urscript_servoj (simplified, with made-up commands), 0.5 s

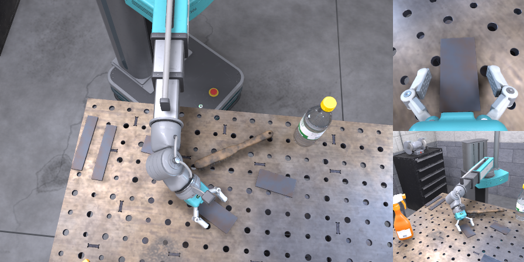R joints 51 92 92 -133 62 -67, 627 -503 13, 79 5 -60, 6 -100 0, 70. Torso joints 531. Camera 694 -658 956, -25 29 -92, 76 65 0
servoj([0.8820, 0.092, 0.092, -2.3234, 1.0855, -1.1612])
rq_move(1)
set_torso([0.531])

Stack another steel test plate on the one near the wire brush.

servoj([0.8429, 0.079, 0.079, -2.1449, 1.0573, -1.2658])
